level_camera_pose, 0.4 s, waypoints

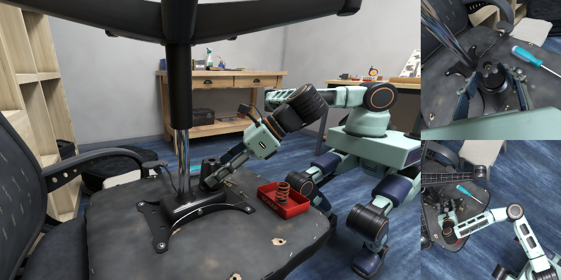R 13 261 483, -73 68 11, 14 -2 99, 66. Base. Camera 886, 0 33 94, 100 0 0
R503565371427568511514498599066 B500500500

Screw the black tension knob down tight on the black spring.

R503565371427568511515499599077
